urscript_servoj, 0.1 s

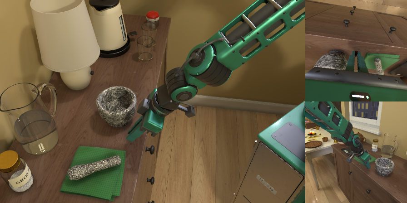R joints -73 30 -4 107 11 14 20, 564 565 34, 35 36 -86, -70 71 0, 10. Camera 88 830 762, 56 -40 -73, -59 -81 0
servoj([-1.2816, 0.5237, -0.0737, 1.8750, 0.1960, 0.2499, 0.3487])
rq_move(234)

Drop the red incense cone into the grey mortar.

servoj([-1.2817, 0.4836, -0.0717, 1.8550, 0.2023, 0.3119, 0.3343])
rq_move(240)
